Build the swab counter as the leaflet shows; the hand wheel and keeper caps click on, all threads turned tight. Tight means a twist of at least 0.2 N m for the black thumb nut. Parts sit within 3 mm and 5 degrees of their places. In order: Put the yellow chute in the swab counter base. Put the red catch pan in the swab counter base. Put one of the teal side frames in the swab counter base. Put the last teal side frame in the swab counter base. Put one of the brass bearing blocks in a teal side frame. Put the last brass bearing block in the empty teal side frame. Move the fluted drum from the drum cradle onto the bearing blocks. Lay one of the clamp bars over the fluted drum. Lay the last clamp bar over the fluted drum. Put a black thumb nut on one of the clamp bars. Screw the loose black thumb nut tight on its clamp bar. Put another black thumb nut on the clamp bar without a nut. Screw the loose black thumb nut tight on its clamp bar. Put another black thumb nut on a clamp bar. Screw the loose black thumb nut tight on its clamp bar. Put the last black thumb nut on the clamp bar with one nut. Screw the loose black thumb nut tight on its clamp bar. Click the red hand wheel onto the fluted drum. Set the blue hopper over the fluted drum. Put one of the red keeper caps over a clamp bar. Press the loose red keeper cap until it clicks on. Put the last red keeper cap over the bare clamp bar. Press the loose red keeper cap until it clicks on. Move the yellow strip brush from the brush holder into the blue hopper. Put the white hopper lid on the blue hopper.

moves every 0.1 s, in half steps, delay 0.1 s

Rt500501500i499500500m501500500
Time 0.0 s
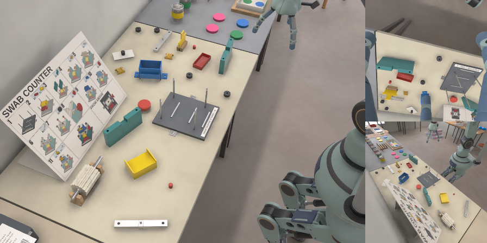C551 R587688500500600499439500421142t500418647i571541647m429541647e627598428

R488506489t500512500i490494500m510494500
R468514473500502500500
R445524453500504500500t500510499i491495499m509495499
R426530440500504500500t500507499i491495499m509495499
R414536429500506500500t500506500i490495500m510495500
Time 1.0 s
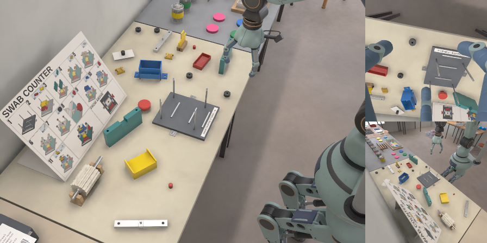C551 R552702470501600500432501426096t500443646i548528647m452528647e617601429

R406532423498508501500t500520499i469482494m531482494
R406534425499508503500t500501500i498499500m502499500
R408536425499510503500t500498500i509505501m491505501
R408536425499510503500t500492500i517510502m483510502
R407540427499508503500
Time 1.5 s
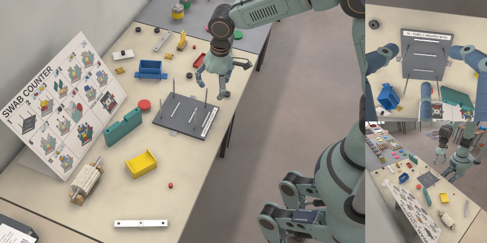C551 R527711449501600500426501432086t500447647i544525647m456525647e600608429

R408542429498508501500
R408544429498508501500
R411546432501508502500
R410548430501508502500
R410550430499508503500
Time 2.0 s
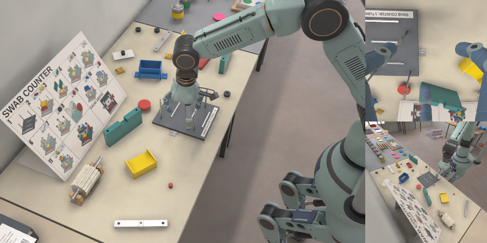C551 R502723430502600501422502438092t500446647i547527647m453527647e579622424

R408550431499508503500
R411550434499506503500
R416550437499506503500
R419550440501506502500
R431544449501504502500
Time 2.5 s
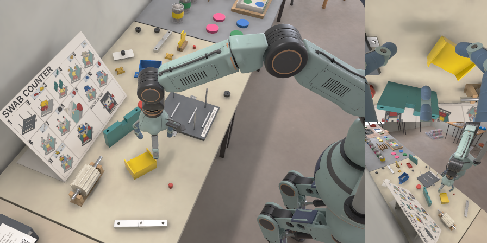C551 R479736412501600500418501443092t500446647i547527647m453527647e561646414

R450534464
R473518481499502503500
R489508493
hold
hold
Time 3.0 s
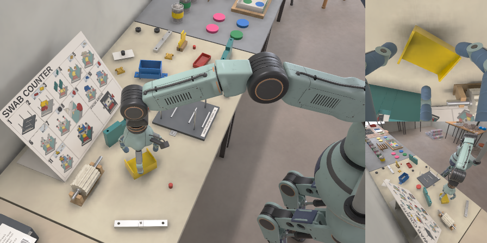C551 R472741406500600500417500444092t500446647i547527647m453527647e556657411

hold
R503504501
R506510500499500498500
R504528501
R502544499
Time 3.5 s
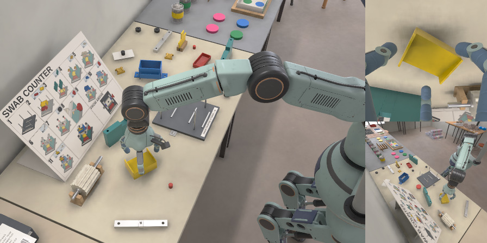C551 R473744406501600500417501444092t500446647i547527647m453527647e556658411

R500542500
R500530500
R500516500
hold
hold
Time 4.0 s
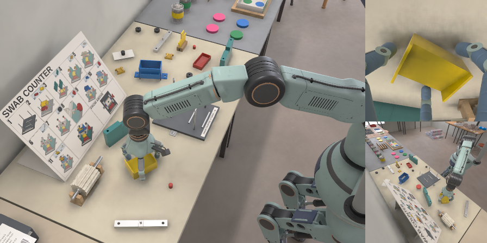C551 R473751406501600500417501444092t500446647i547527647m453527647e554661411

R500500500t500505500i496498500m504498500
hold
Rt500505500i496498500m504498500
Rt500505500i496497500m504497500
Rt500505500i496497500m504497500
Rt500505500i496497500m504497500
Rt500505500i496498500m504498500
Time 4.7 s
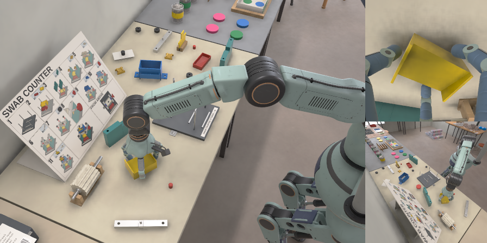C551 R473751406501600500417501444076t500455647i541523647m459523647e554661411

Rt500505500i495498500m505498500
Rt500505500i495498500m505498500
Rt500501500i499499500m501499500
Rt500505498i493496498m507495498
Rt500511497i486492496m514492496
R500496500t500514497i482490495m519490495
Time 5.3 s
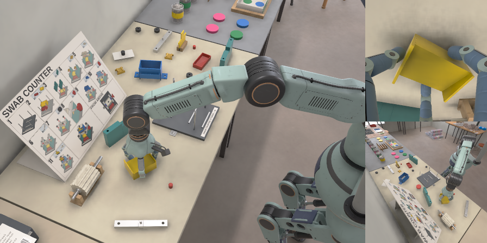C551 R473751406501600500417501444067t500460646i537521646m463521646e554661411

R501478502500506500500t500513497
R503454503500516500500
R509428510500536500500
R519408519500556500500
R532414534500566500500
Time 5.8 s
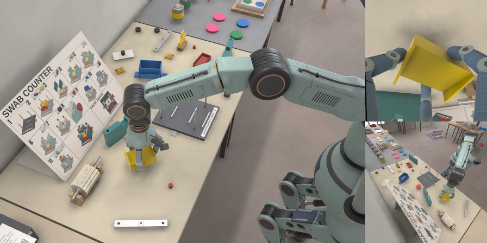C551 R475736408501600500405501468065t500461646i537520646m464521646e558651413

R540426544500572500500
R546442552500572500500
R551456555499572498500
R552464557499572498500
R550470557500572500500
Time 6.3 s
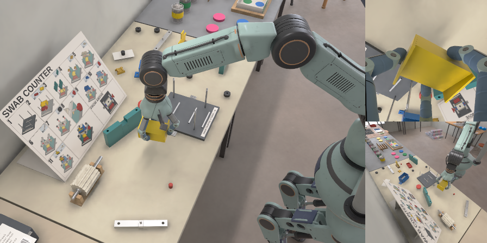C551 R488721423500600499406500535065t500461646i537520646m464520646e570632420

R545474561500572500500
R539480563499572498500i482492495
R537492568499574498500
R532508572501572497500
R528524573502572499500
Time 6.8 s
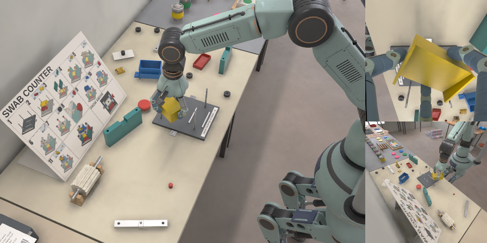C551 R498718440500600499450501587065t500461646i536520646m464520646e578624428

R526536574502574499500
R525550570500572500500
R522564562500570500500
R516576549500566500500
R513582534500558500500i482492496m518492496
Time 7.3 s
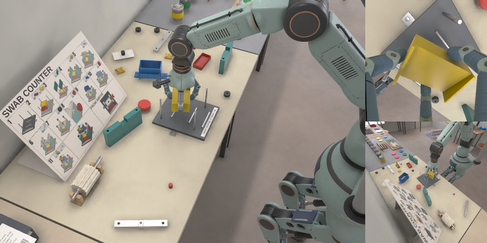C551 R505733458500600499515501599065t500461646i536520646m464520646e577629436

R508570518502544499500
R502550508502528499500
R501528502500514500500
hold
hold
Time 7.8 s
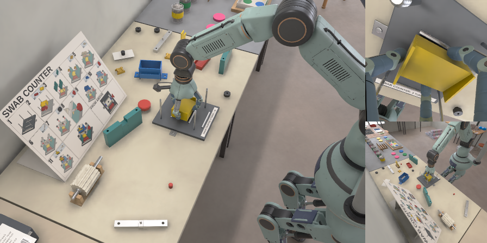C551 R506745461501600499539500592065t500462646i536521646m464521646e574634439

hold
R499502498
R501506497503500501500
R502510499
R502510499502500499500
R500512500m519492495
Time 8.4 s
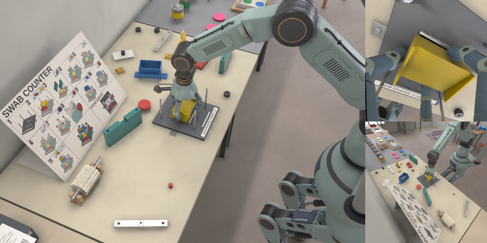C551 R506746460500600501539499592065t500462646i536521646m464521646e574634439

R500512500
R500508500
R500504500
hold
Ri481493495
hold
Rt500508498i486494497m514494497
Rt500503499i495498499m505498499
Rt500499500i501500500m499500500
Rt500497500i503501500m498501500
Rt500495500i504502500m496502500
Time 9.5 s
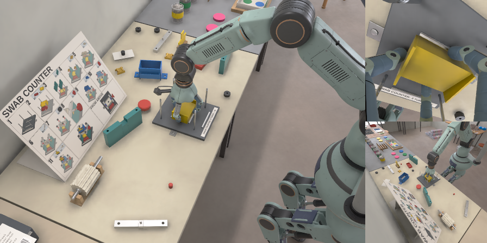C551 R506748460501600501539499592068t500461646i538522646m462522646e573635439

R500502500t500488500i508505500m492505500
Rt500490500i506504500m493504500
Rt500494501i503502500m497502500
hold
hold
